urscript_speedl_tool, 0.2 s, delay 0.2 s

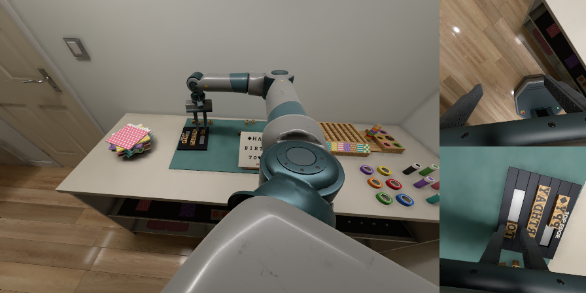R -102 527 657, 0 100 0, -100 0 -7, 32. L -555 326 39, 0 100 0, 57 0 82, 128. Base. Head -55 46. Camera 590, 0 72 70, 100 0 0

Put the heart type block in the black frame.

speedl(in_tool([-0.131, 0.014, -0.002, 0.00, 0.00, -1.71]), a=5) # right
rq_move(191) # right
speedl(in_tool([0.000, 0.000, 0.000, 0.00, 0.00, 0.00]), a=5) # left
rq_move(0) # left
set_base([0.000, 0.000, 0.00])
set_head([0.00, 0.00])
